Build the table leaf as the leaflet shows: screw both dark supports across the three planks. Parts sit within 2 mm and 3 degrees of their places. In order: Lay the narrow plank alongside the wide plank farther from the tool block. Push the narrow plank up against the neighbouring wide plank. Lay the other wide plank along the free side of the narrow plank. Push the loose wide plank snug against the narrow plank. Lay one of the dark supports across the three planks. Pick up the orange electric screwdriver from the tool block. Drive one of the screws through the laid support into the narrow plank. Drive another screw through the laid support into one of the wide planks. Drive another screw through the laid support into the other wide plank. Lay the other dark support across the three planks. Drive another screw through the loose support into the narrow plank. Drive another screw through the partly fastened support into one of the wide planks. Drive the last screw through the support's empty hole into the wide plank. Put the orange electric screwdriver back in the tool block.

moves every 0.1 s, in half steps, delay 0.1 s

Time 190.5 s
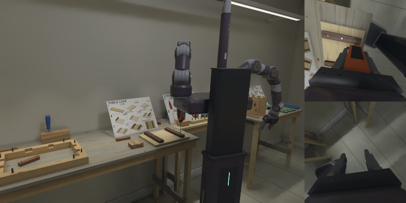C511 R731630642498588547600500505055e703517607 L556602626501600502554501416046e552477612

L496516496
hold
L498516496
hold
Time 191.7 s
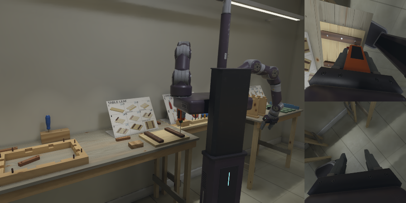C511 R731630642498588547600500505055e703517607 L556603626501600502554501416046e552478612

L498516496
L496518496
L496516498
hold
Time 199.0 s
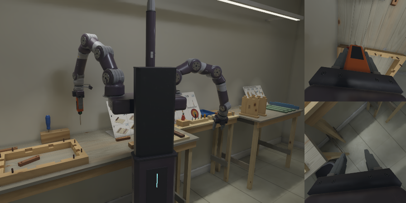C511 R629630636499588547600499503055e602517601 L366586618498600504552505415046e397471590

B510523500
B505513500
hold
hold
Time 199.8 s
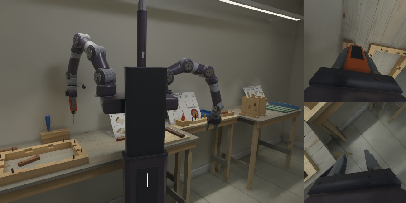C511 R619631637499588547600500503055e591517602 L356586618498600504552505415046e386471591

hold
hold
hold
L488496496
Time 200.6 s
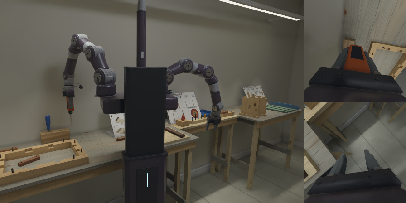C511 R619630637499588547600500503055e591517602 L350586617498600505552505415046e383472589

L422506484502498500500
L440514493
L462520501500498502500
L480518506
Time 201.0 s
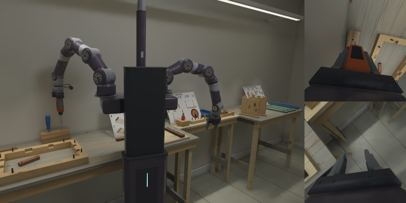C511 R618630637499588547600500503055e591517602 L334587614499600505553505415046e374479587

L492512506
hold
hold
L502498498
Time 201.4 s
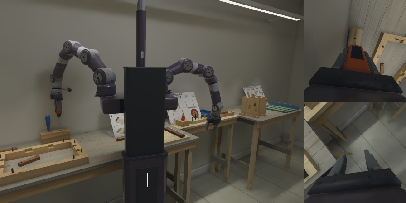C511 R619630637499588547600500503055e591517602 L331591615498600505553505416046e372482588

hold
hold
L502500500
L504504504
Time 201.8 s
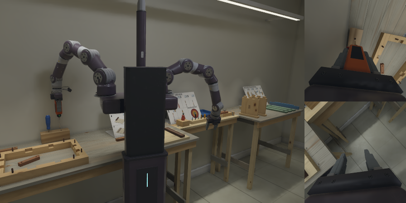C511 R619630637499588547600500503055e591517602 L331591615498600505553505416046e372482588

L506510506
L508514506
L506516504
L502516502
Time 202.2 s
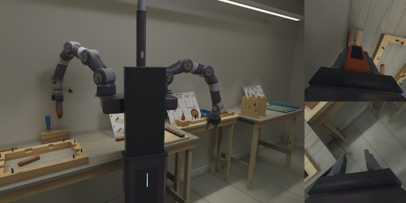C511 R619630637499588547600500503055e591517602 L333594616498600505553505416046e372484590

L500518500
L500522498
L500532498
L498538498
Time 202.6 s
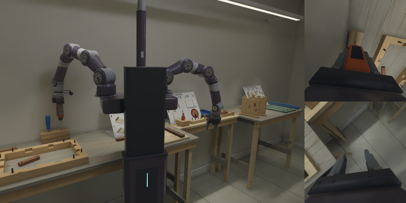C511 R619630637499588547600500503055e591517602 L333598617498600505553505416046e370487591

L500542498
L500542498
L500532498
L500528498
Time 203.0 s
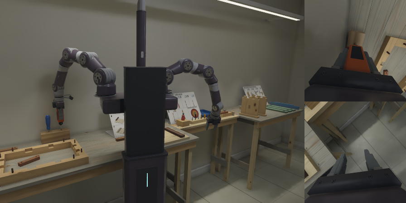C511 R619630637499588547600500503055e591517602 L332607617498600505553505416046e368494593

L500516498
L500508498
hold
hold
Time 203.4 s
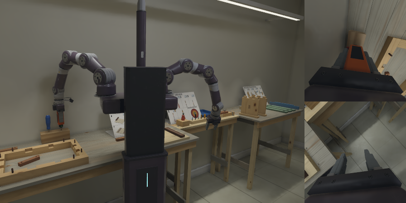C511 R619630637499588547600500503055e591517602 L332611617498600505553505416046e367497593

L500496498
hold
hold
hold
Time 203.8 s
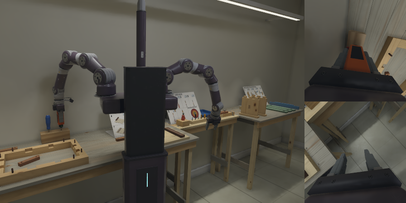C511 R618630637499588547600500503055e591517602 L332611617498600505553505416046e367497593

L500500498500500500529
hold
hold
hold
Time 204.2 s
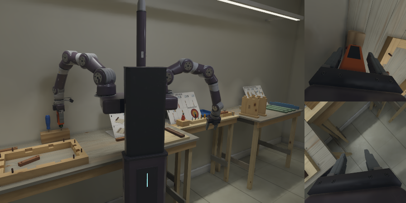C511 R619630637499588547600500503055e591517602 L333611617498600504553505416075e367497593

hold
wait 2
L500490498
L500480498
L500460498502500500500
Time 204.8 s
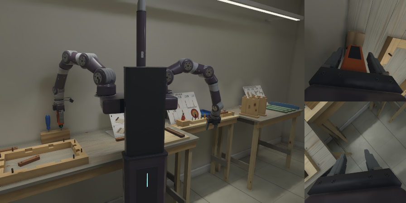C511 R619630637499588547600500503055e591517602 L333611617498600505553505416075e367497593

L500438496
L500422492
L502416488
L507420474
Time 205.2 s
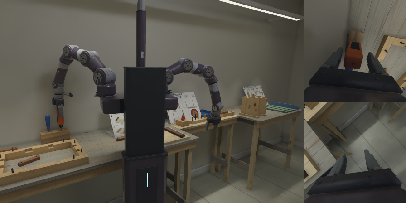C511 R619630637499588547600500503055e591517602 L333599617498600506553506416075e370487590

L513430454
L517446436
L519458426
L517472438
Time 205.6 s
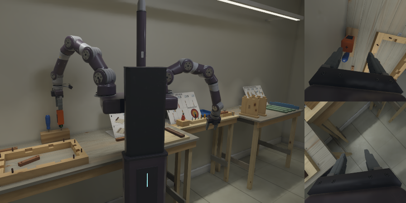C511 R619630637499588547600500503055e591517602 L336584608498600506553506416075e376474583

L513482456
L504492476
L500498492
hold
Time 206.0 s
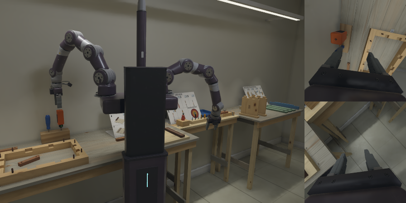C511 R619630636499588547600500503055e591517602 L339579598498600506553506416075e380469577

hold
hold
hold
hold
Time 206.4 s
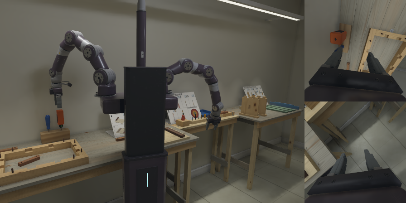C511 R619630637499588547600500503055e591517602 L339579598498600505553506416075e379469577

hold
hold
hold
hold
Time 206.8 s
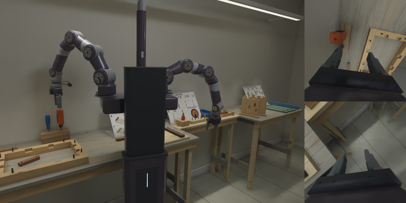C511 R619630637499588547600500503055e591517602 L339579598498600505553506416075e379469577

hold
hold
hold
hold
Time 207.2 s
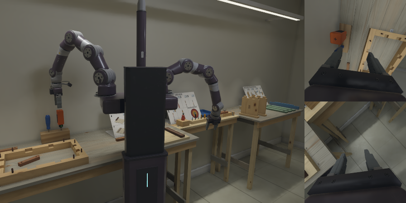C511 R619630637499588547600500503055e591517602 L339579598498600505553506416075e379469577

done
